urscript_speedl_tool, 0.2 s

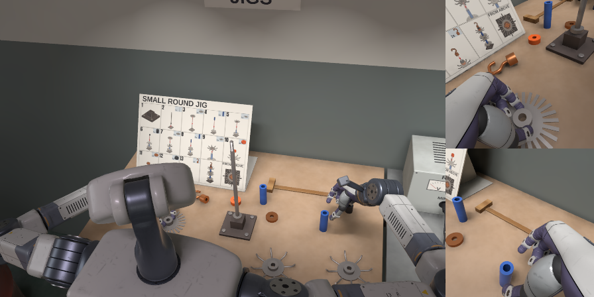R 250 977 900, -47 88 2, 5 0 100, 34, tips 15 13 125, 15 80 126, 6 43 75, -10 40 66, -21 39 59. L -261 1058 960, 34 88 -33, -70 0 -71, 13, tips 15 -27 124, 15 -67 126, 6 -43 74, -10 -40 66, -21 -39 59. Base. Camera 1075, -5 63 78, 100 8 0

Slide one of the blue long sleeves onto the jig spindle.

speedl(in_tool([-0.004, 0.001, 0.026, 0.00, 0.00, 0.00]), a=5) # right
rq_move(198) # right
set_thumb([0.000, 0.023, 0.000]) # right
set_index([0.000, -0.017, 0.000]) # right
set_middle([0.000, 0.000, 0.000]) # right
set_ring([0.000, 0.000, 0.000]) # right
set_little([0.000, 0.000, 0.000]) # right
speedl(in_tool([0.000, 0.000, 0.000, 0.00, 0.00, 0.00]), a=5) # left
rq_move(255) # left
set_thumb([0.002, -0.036, -0.010]) # left
set_index([0.005, 0.033, -0.008]) # left
set_middle([0.000, 0.000, -0.005]) # left
set_ring([0.000, 0.000, -0.005]) # left
set_little([0.000, 0.000, -0.005]) # left
set_base([0.000, 0.000, 0.00])
